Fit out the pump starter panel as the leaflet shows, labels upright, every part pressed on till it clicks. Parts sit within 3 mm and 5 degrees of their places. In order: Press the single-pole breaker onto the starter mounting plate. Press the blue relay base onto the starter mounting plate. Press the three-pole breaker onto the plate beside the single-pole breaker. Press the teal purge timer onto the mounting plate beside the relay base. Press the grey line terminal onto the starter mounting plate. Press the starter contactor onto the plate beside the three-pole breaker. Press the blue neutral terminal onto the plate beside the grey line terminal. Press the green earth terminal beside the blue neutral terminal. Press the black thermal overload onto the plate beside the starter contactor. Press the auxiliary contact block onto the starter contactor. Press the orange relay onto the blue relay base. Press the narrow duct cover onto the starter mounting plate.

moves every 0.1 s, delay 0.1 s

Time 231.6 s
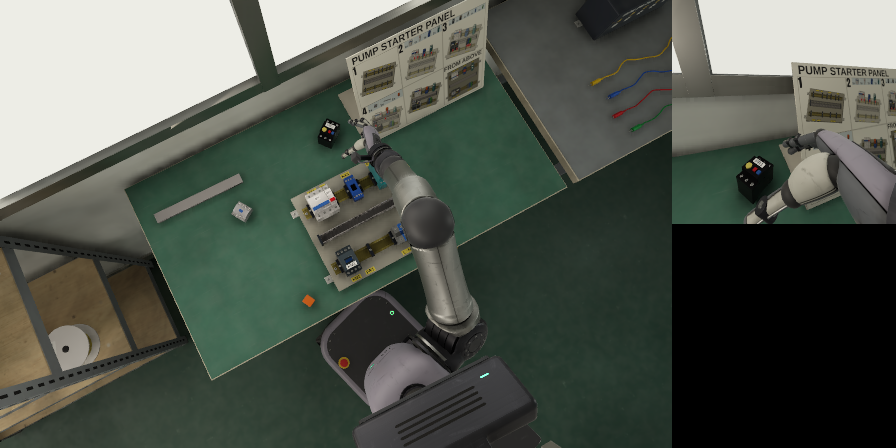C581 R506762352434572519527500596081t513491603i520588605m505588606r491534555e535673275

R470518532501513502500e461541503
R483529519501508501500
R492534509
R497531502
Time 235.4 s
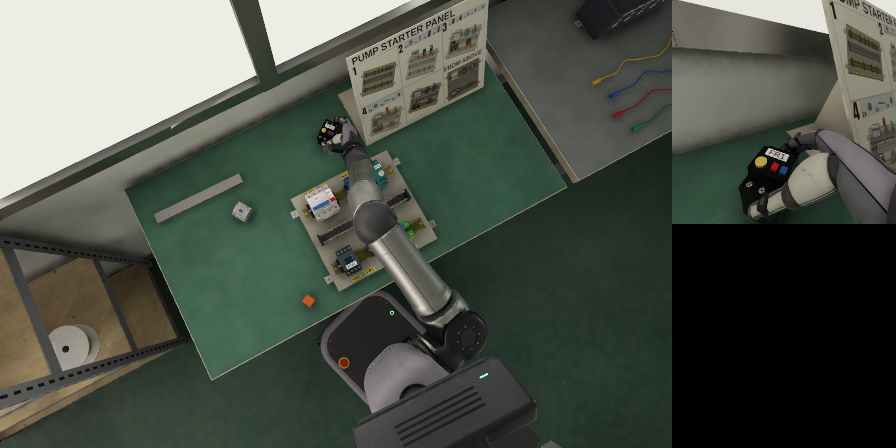C581 R495788365436571530542500591063t513500606i520575605m505575605r491534553e518703280

R500482499m500487498r500500498
R501468494500497500500r500500498
R502454487500494500500r500500498e513456493
R505446476500488500500e523445491
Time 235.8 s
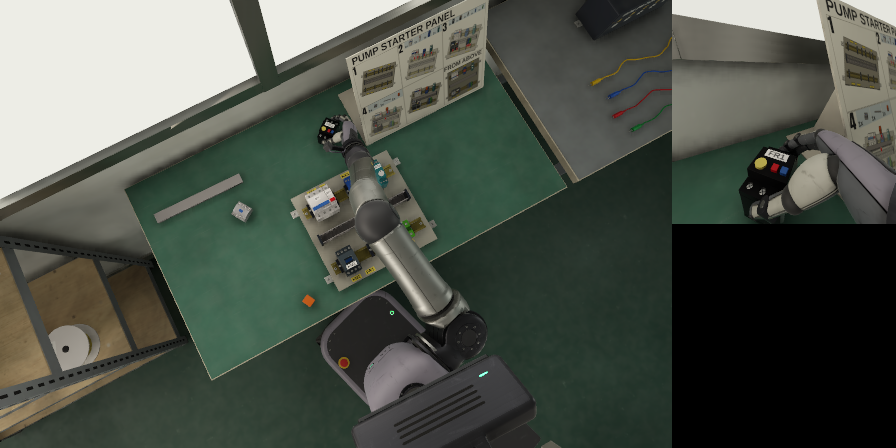C581 R495782364436571529541500591061t512500605i519574606m505574605r491534551e519699280

R507445466500483500500t502518501r500501498e534440490
R508450457500479500500
R508457452500476501500
R508465450500475501500i500491500m500489499r500501498
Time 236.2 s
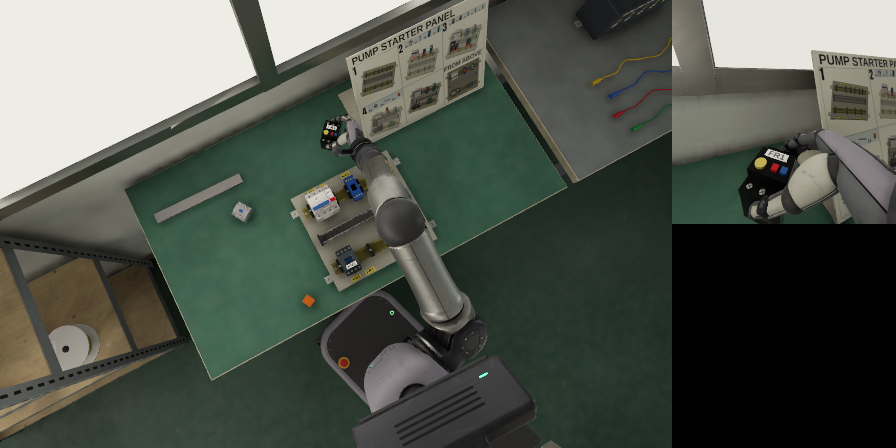C581 R497766354432571518525500597061t512500605i519573606m505573605r491535549e527682277

R507472450500475501500
R507478453500476500500
R506483458500478500500e537479493
R505487465500482500500
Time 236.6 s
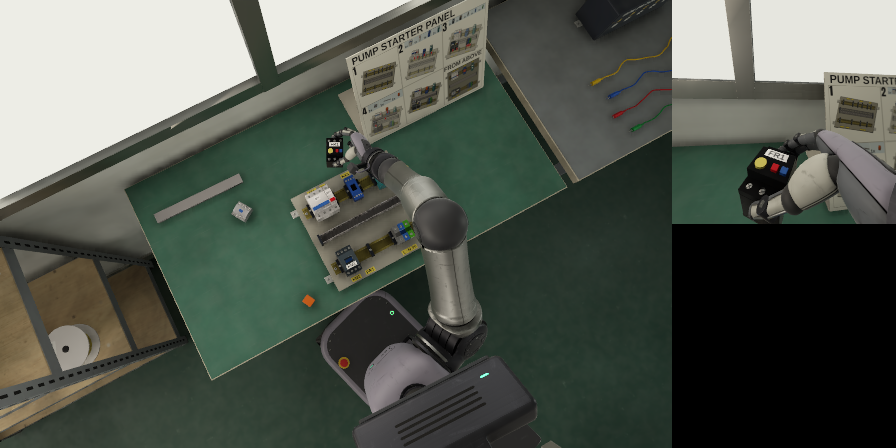C581 R499757339429571500499500600061t513500605i520573606m505573606r491536547e542669274

R504491473499486500500
R502494482499491500500
R501496489
hold
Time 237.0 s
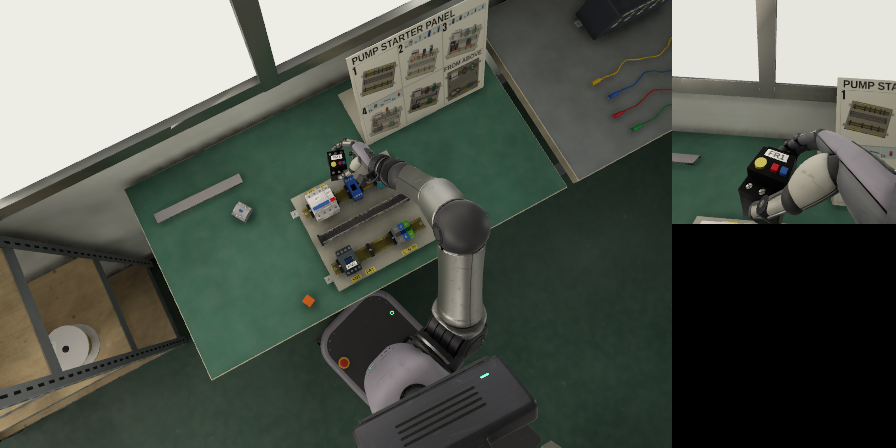C581 R501755330430571489485500599061t513500605i520573606m505573606r491536547e550665272

R500499497500499500500
hold
R500499499
hold
B499503496
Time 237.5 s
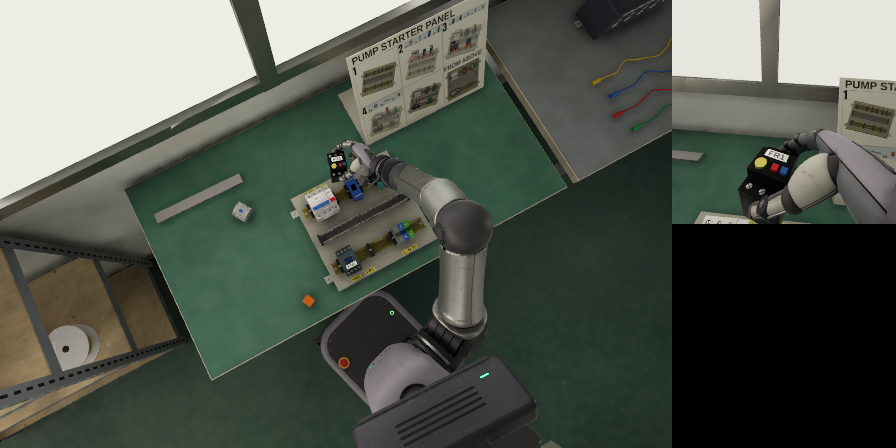C581 R501755330430571488483500599061t513500605i520573606m505573606r491536547e551665272

B496513483
B493527465
B490539449
B489547439
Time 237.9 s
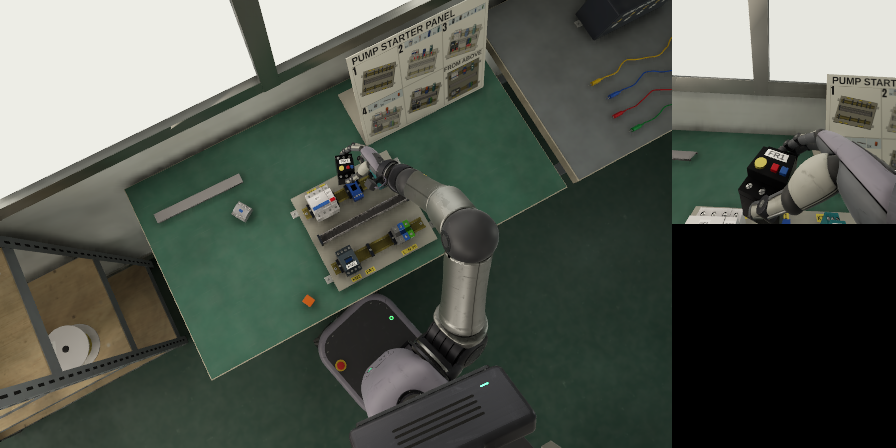C581 R507755327430571493490501600061t513500605i520573606m505573606r491536547e552665267

B488549436
B489546440
B491538450
B494526465
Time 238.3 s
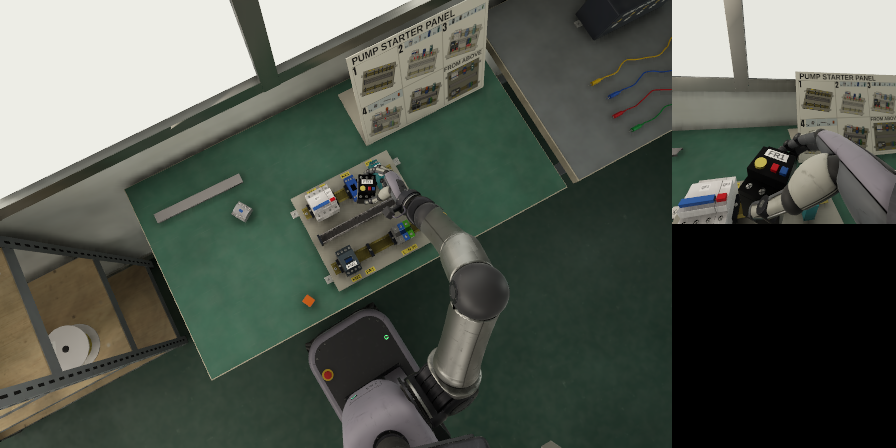C581 R521754312430571506508500600061t513500605i520573606m505573606r491536547e555665247

B497512483
hold
hold
hold
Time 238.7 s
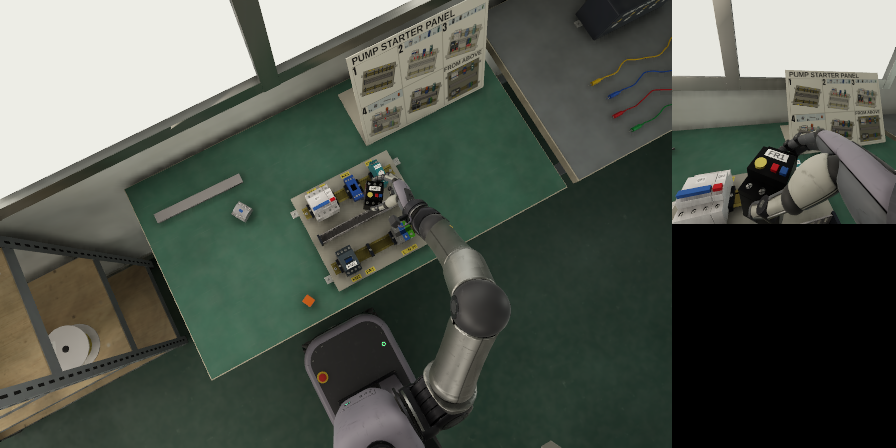C581 R525755310430571509513500599061t513500605i520573606m505573606r491536547e556665240

hold
hold
R498493491500496500500
R498490484500492500500
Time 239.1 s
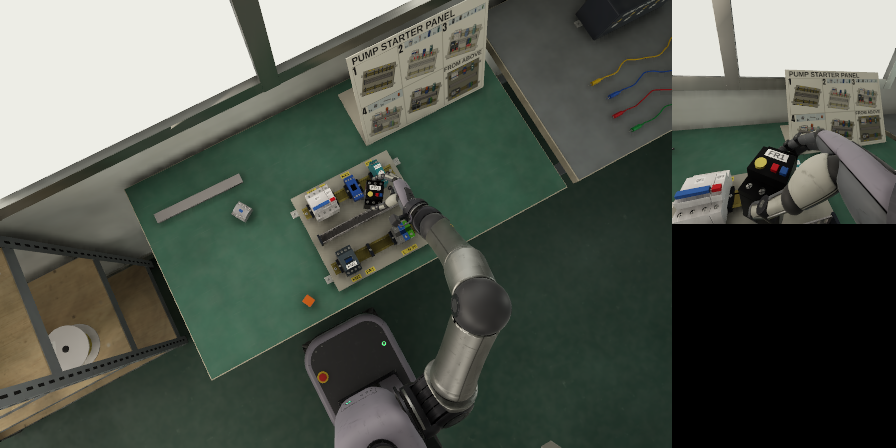C581 R524755310430571509513500599061t513500605i520573606m505573606r491536547e556665240

R496489472500487500500
R494492462500482500500
R493496456500479500500
R493500454500477500500
